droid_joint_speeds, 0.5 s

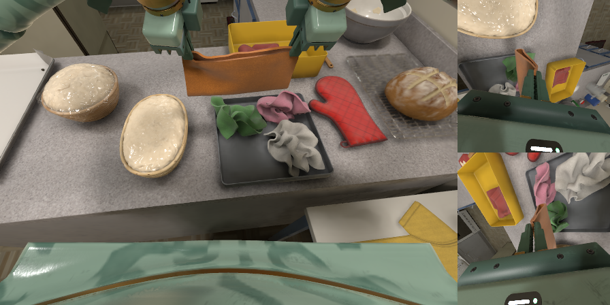R joints 96 36 -72 113 116 -123 23, 493 -135 268, 42 2 -91, -91 -4 -42, 5. L joints 94 27 -70 111 117 -127 26, 484 80 265, 41 -5 -91, 90 -12 41, 3. Torso joints 378. Base. Head 0 60. Camera 120 -2 497, 50 0 -87, 0 -100 0

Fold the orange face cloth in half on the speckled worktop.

[-0.01, 0.01, 0.01, 0.00, 0.00, 0.00, -0.01, 0.94, 0.00, -0.01, -0.01, -0.01, 0.00, 0.00, 0.00, 1.00, 0.000, 0.001, -0.007, -0.005, 0.00, 0.00]
